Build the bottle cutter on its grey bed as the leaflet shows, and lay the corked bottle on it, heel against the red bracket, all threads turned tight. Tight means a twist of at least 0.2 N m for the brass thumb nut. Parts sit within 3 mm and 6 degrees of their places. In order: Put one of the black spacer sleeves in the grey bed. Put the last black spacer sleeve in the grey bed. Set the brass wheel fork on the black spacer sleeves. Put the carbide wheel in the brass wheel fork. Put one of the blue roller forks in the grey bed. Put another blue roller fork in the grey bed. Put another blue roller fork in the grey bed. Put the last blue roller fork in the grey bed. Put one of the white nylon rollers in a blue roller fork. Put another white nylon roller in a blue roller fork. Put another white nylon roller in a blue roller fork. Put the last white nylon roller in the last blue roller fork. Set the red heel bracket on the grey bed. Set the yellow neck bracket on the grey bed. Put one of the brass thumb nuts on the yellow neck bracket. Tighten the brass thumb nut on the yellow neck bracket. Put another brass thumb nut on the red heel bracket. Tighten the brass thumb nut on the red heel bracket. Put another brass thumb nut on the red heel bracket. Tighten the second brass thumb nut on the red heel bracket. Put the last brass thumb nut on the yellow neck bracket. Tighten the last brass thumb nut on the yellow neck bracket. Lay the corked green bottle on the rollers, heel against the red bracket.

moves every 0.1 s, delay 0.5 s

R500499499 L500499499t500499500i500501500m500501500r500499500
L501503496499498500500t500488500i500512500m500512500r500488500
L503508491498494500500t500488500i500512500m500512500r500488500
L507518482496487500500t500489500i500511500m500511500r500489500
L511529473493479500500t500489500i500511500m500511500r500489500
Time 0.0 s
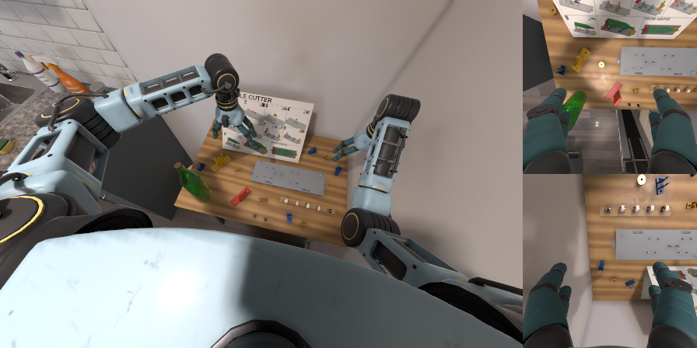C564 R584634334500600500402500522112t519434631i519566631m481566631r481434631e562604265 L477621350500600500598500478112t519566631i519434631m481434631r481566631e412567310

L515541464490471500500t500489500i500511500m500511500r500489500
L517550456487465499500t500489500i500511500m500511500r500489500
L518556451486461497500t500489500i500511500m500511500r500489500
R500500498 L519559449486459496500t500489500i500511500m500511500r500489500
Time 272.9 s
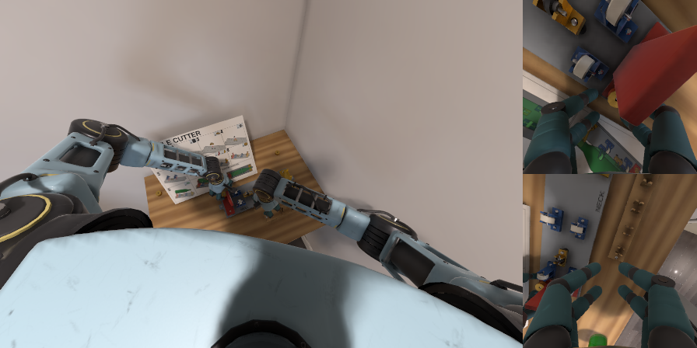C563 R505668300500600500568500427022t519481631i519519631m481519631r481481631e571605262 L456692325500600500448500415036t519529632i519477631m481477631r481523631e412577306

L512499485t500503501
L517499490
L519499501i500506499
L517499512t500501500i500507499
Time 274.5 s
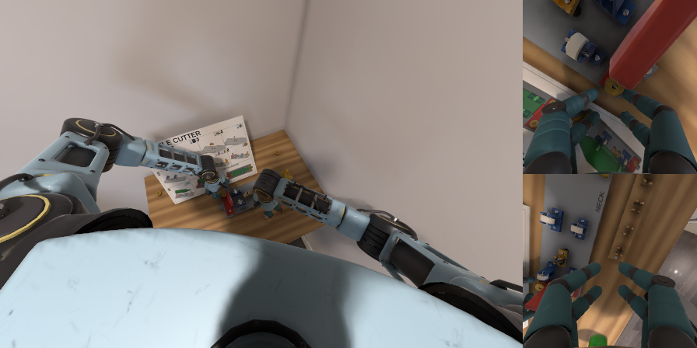C563 R505668300500600500568500426022t519481631i519519631m481519631r481481631e571605262 L451692326500600500448500415029t518522631i519477631m481477631r481523631e410576305

L509499518i500504499
L500499517i500501500
L490499513
L485499508501499500500t500495500
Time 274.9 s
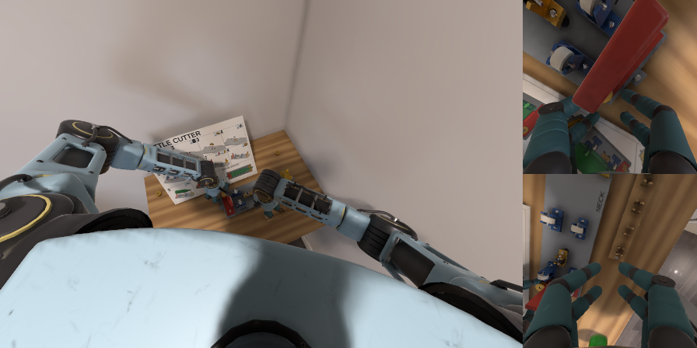C564 R505668299500600500568500427022t519481631i519519631m481519631r481481631e571605261 L452692321500600500448500415034t518522631i519472632m481477631r481523631e409576304

L490500498501493500500t500492499
L497500489501485500500t500490499
L502500483500468500500t500492499
L502499484500454500500t500494499
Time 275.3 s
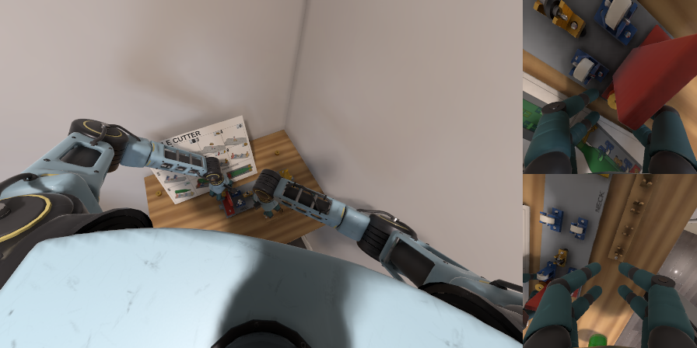C563 R505668300500600500568500426022t519481631i519519631m481519631r481481631e571605262 L456692325500600500448500415034t519528631i519478631m481477631r481523631e412577306

L502498486500444500500t500495499
L501499489500445500500
L501499493501460500500t500498499e496504495
L500500496501478500500
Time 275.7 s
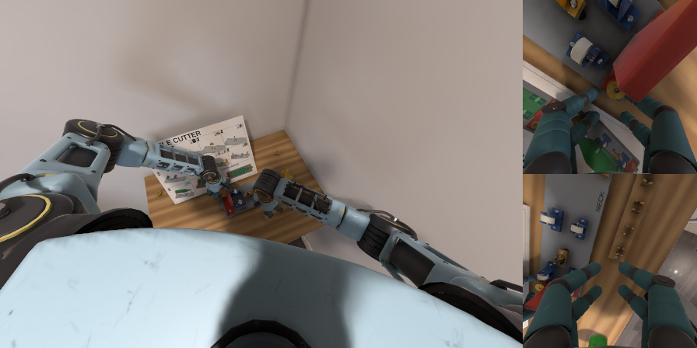C563 R505668300500600500568500426022t519481631i519519631m481519631r481481631e571605262 L453692325500600500453500412031t519525631i519477631m481477631r481523631e411576305

Lt500500499
hold
L501499499500499500500t500501500
hold
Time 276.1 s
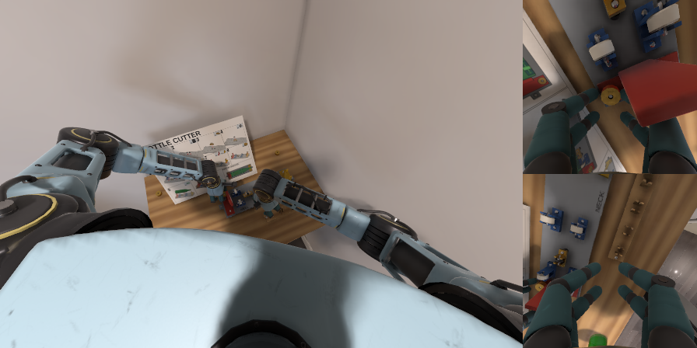C563 R505668300500600500568500427022t519481631i519519631m481519631r481481631e571605262 L453692321500600500506500400027t518520631i519477631m481477631r481523631e407579302

Lt500501501i500505500m500505500r500496500
Lt500501501
Li500505500m500505500r500496500
Li500505500m500505500r500496500
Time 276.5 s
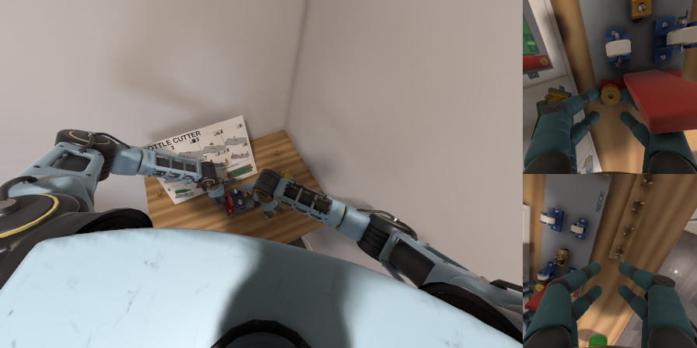C563 R505668300500600500568500427022t519481631i519519631m481519631r481481631e571605262 L453692320500600501525501403028t518521630i519477631m481477631r481523631e407579301

Li500505500m500505500r500496500
Li500500499m500505500r500496500
Li500499500m500505500r500496501
Lm500505500r500496501
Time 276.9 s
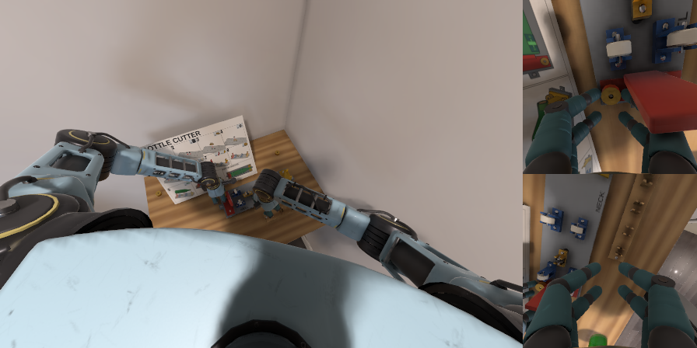C563 R505668300500600500568500426022t519481631i519519631m481519631r481481631e571605262 L453692320500600500525500403025t518522631i519481631m481481631r481520631e407579301

Lm500505500r500496500
Lm500505500r500494500
Lm500505500r500494500
Lm500504500r500495500
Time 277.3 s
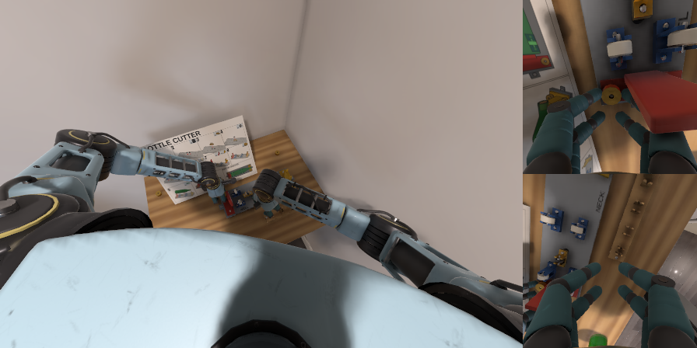C563 R505668300500600500568500427022t519481631i519519631m481519631r481481631e571605262 L453692320500600500525500403025t518523631i519482631m481487631r481516631e407579301

Lt500499500i500502500m500501500
Lt500489497i500516494m500513493r500487493
Lt500481492i500529486m500525484r500474484
Lt500476489i500536479m500533476r500467476
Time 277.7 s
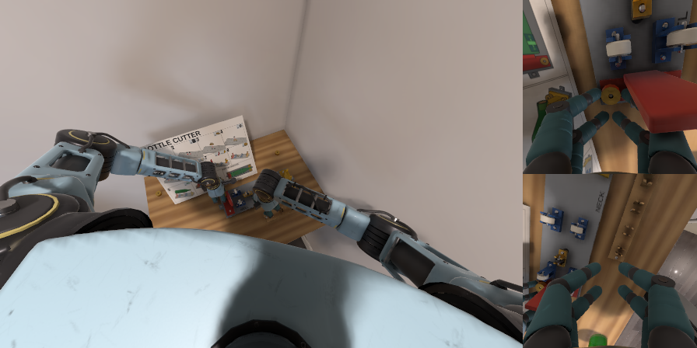C563 R505668300500600500568500426022t519481631i519519631m481519631r481481631e571605262 L453692320500600500525500403026t518523631i519481632m481492631r481510631e407579301

L501499500500508500500
L501499502500522500500i500535479m500531477
L501499505500535500500
L501499506500543500500
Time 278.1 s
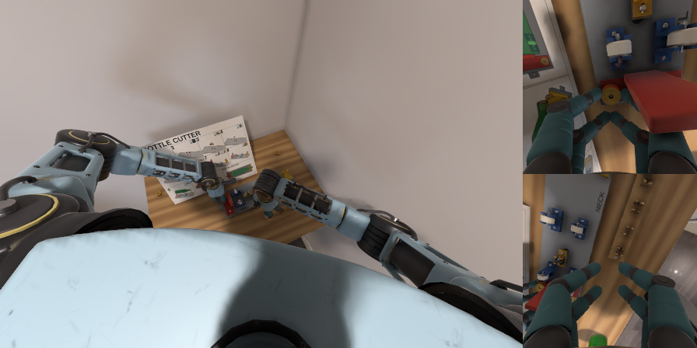C563 R505668300500600500568500427022t519481631i519519631m481519631r481481631e571605262 L453692320500600500525500403021t518520631i519483631m481495631r481506631e407579301

L502499506500547500500
L503498507500548500500
L503498505500540500500
L502498503500525500500
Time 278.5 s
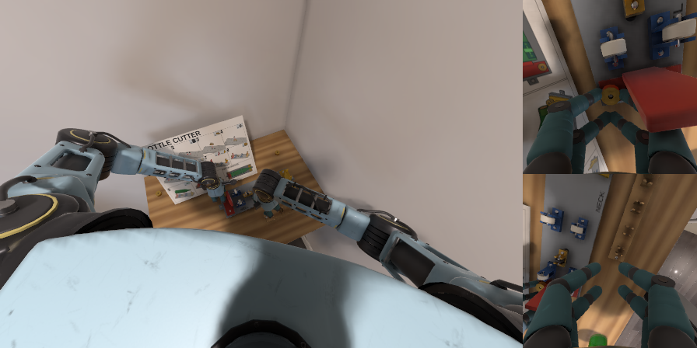C563 R505668300500600500568500427022t519481631i519519631m481519631r481481631e571605262 L453692321500600500512500401019t518519630i519484631m481496630r481506630e407579301

L501499501500512500500
hold
hold
hold
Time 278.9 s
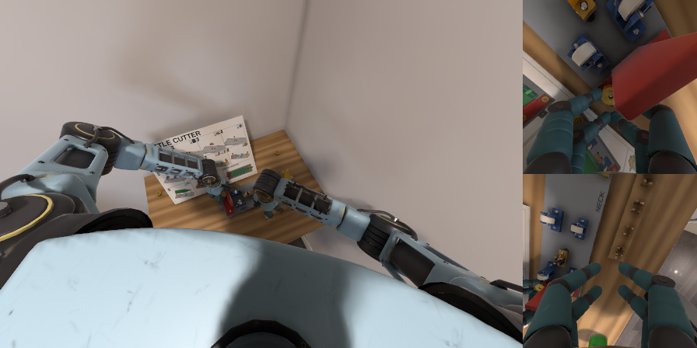C563 R505668300500600500568500426022t519481631i519519631m481519631r481481631e571605262 L453692323500600500462500408019t519519630i519484631m481496630r481506630e409577304

L502499501500516500500
L504499503500529500500
L504499503500528500500
L503499502500518501500
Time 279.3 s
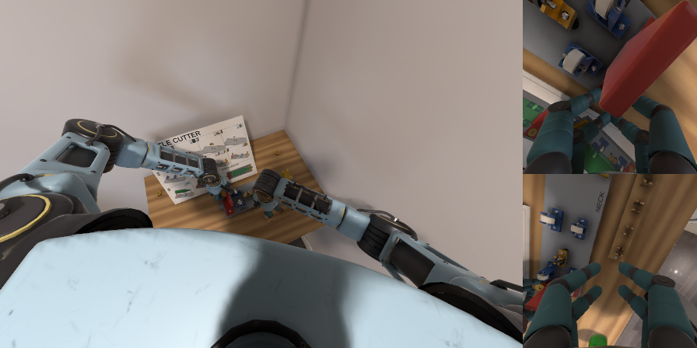C563 R505668300500600500568500426022t519481631i519519631m481519631r481481631e571605262 L453692323500600500448500415019t519519630i519484631m481496630r481506630e410576305

hold
hold
hold
hold
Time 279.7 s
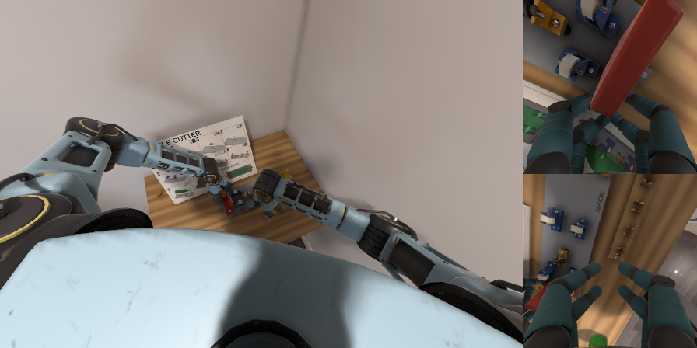C563 R505668300500600500568500426022t519481631i519519631m481519631r481481631e571605262 L454692324500600500434500425019t519519630i519484631m481496630r481506630e411576306

L501499499t499489496i501519491m500517490r500483490
Lt500499500i500499500m500499500r500499500
Lt500502500i500498500m500498500r500502500
Lt500503500i500496500m500496500r500504500
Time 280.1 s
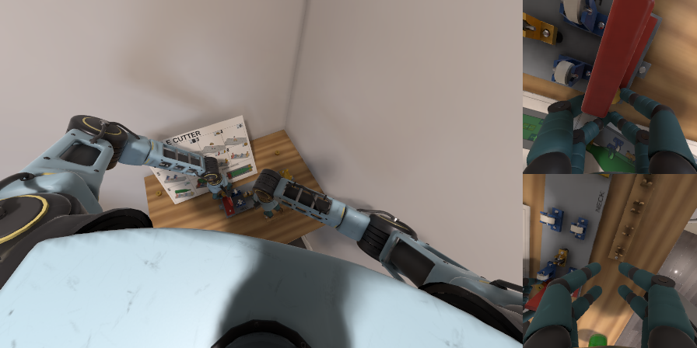C563 R505668300500600500568500426022t519481631i519519631m481519631r481481631e571605262 L454692325500600500427500432019t520519630i519484631m481496630r481506630e413575307

Lt500508500i500492500m500487500r500514500
Lt499510500i500492500m500483500r500516500
Lt499506500i500495500
Lt499498500m500491500
L500497499t500495501
L500494499r500502500
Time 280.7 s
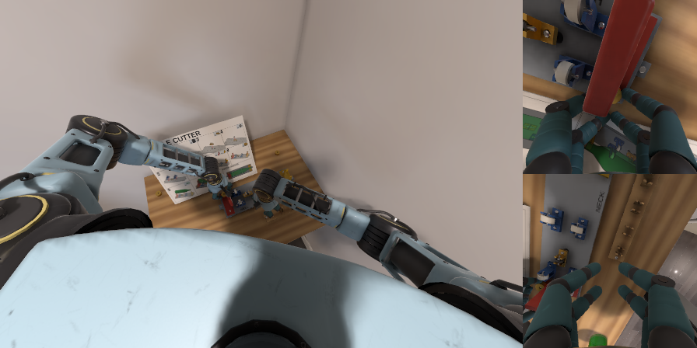C563 R505668300500600500568500427022t519481631i519519631m481519631r481481631e571605262 L454692325500600500426500432026t520523630i519481631m481492630r481509631e412575307

L499488496500497500500
L496482492500493500500t500499500
L491477484500486500500
L485472475500477500500
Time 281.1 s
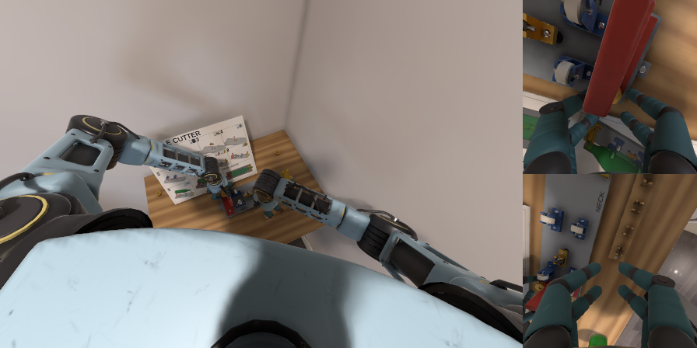C563 R505668300500600500568500427022t519481631i519519631m481519631r481481631e571605262 L454692325500600500426500433038t519528630i519475631m481476631r481524631e412575307

L478471467500469500500
L470472463500461500500
L463478464500456500500
L455484468500453500500
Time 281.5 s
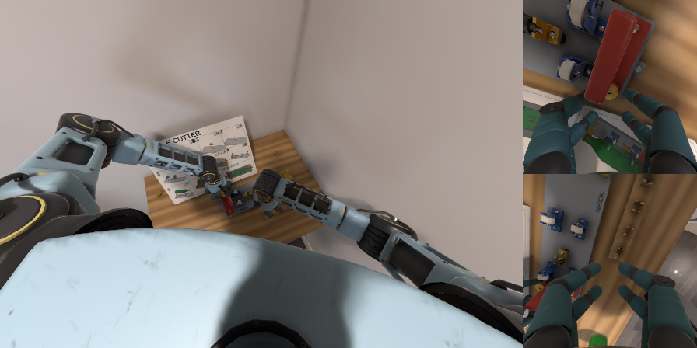C563 R505668300500600500568500426022t519481631i519519631m481519631r481481631e571605261 L453688323500600500429500429035t519525631i519475631m481475631r481525631e410573306

L450490474500452500500
L445495479500452500500
L443498484500452500500
L443499487500452500500
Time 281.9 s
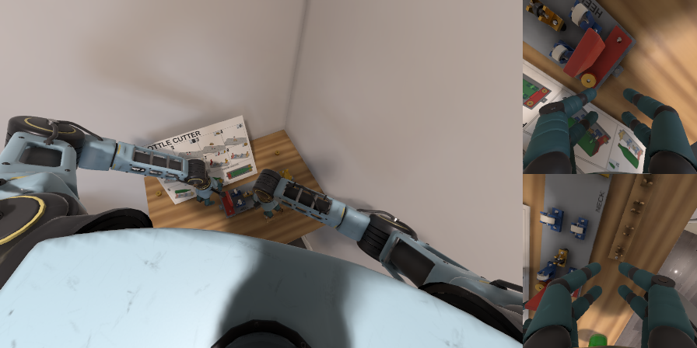C563 R505668300500600500568500427022t519481631i519519631m481519631r481481631e571605262 L446679314500600500458500409034t519525631i519475631m481475631r481525631e399568300

L443499490500453500500
L444499492500453500500
L445499495500453500500
L446499499500452500500
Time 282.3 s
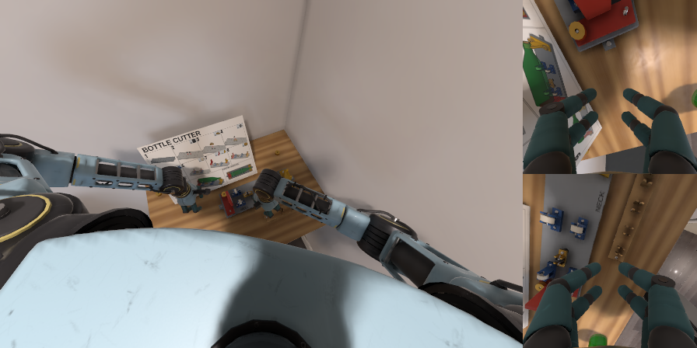C563 R505668300500600500568500427022t519481631i519519631m481519631r481481631e571605262 L430676306500600500510500400034t519525631i519475631m481475631r481525631e386563287

L447500502500452500500
L449501505500452501500
L453504510500453501500
L459509516500453501500
